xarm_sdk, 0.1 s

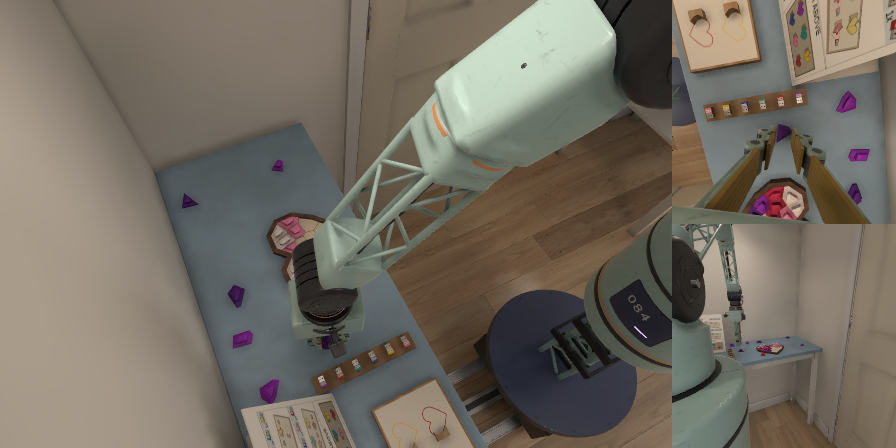R 761 -241 73, -1 -1 -100, 95 -30 -1, 29. Base. Camera 860 -7 986, -22 -45 -87, -90 43 1
arm.set_servo_cartesian([761.3, -241.1, 73.4, -179.5, 0.8, 72.3])
arm.set_gripper_position(141)
base.move(0.0, 0.0, 0.0)

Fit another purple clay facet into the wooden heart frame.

arm.set_servo_cartesian([762.6, -238.4, 63.4, -180.2, 0.0, 72.7])
base.move(0.1, 0.0, 0.0)
